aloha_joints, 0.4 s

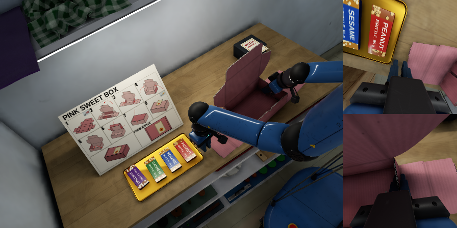R joints -23 -5 80 -22 -44 38, 482 -104 21, 58 -3 -82, -6 -100 0, 7. L joints 11 10 73 0 -83 -14, 481 296 39, 0 0 -100, -5 -100 0, 13. Torso joints 845. Base. Camera 82 612 927, 55 -30 -78, -66 -72 -19
[0.197, 0.175, 1.270, 0.000, -1.446, -0.247, 0.14, -0.407, -0.092, 1.389, -0.376, -0.770, 0.667, 0.07, 0.845, 0.000, 0.000, 0.000]

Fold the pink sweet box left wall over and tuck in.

[0.193, 0.197, 1.181, -0.002, -1.379, -0.242, 0.14, -0.405, -0.089, 1.356, -0.396, -0.743, 0.689, 0.00, 0.844, 0.000, 0.000, 0.000]
